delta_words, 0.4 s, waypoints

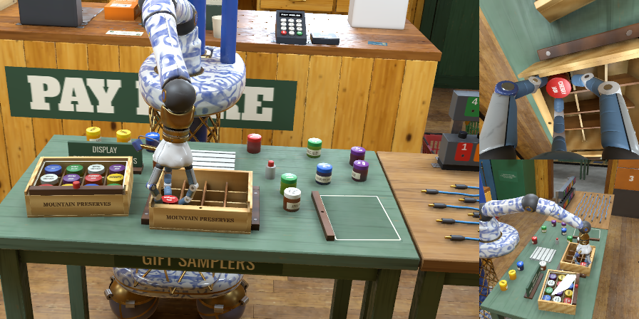R -134 699 1242, -8 99 -6, 71 10 69, 45, tips 0 -30 146, 26 16 146, -27 15 147. Base. Camera 760, 2 43 90, 100 -4 0

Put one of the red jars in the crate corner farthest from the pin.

R left 6 up 40 away 8 cw 1 open 8t500494500i503501500m497502500 B500500500
